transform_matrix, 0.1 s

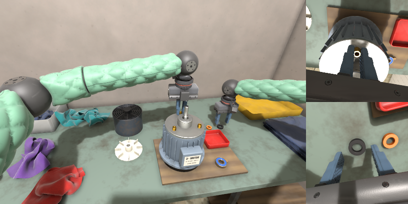R 640 -645 44, 0 0 -100, 22 98 0, 52. L 601 -339 210, 0 0 -100, -34 -94 0, 12. Camera 147 -41 567, 81 -31 -50, -36 -93 0
right matrix: -0.976 0.219 0.004 0.640 0.219 0.976 -0.001 -0.645 -0.004 0.000 -1.000 0.044; gripper: 0.052
left matrix: 0.942 -0.337 -0.002 0.601 -0.337 -0.942 0.001 -0.339 -0.002 0.000 -1.000 0.210; gripper: 0.012

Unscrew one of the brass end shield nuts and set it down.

right matrix: -0.976 0.219 0.004 0.640 0.219 0.976 -0.002 -0.645 -0.004 -0.001 -1.000 0.044
left matrix: 0.988 0.154 -0.003 0.600 0.154 -0.988 0.001 -0.338 -0.003 -0.001 -1.000 0.210; gripper: 0.000
